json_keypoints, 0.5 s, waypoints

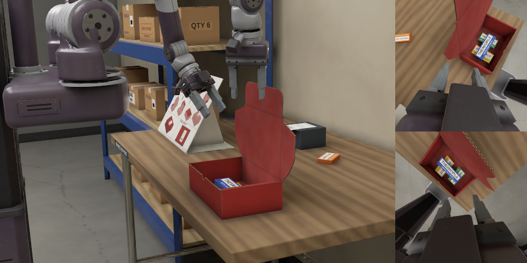R 439 -88 305, 6 12 -99, 84 -55 -2, 55. L 460 213 212, 34 -53 -78, -91 -41 -12, 55. Base. Camera -56 -1198 494, 30 93 -23, 95 -32 -3
{"right": {"points": [432.2, -103.0, 424.1, 408.1, -67.9, 305.8, 470.9, -109.0, 304.6]}, "left": {"points": [419.2, 275.9, 305.3, 426.0, 197.5, 207.1, 494.1, 228.1, 216.3]}, "base": [0.0, 0.0, 0.000]}

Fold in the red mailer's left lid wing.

{"right": {"points": [504.0, -67.3, 444.7, 479.4, -44.7, 323.9, 551.1, -48.2, 330.2]}, "left": {"points": [539.8, 298.2, 305.2, 505.3, 201.7, 232.3, 567.5, 231.6, 202.2]}, "base": [-0.1, -0.2, 0.000]}
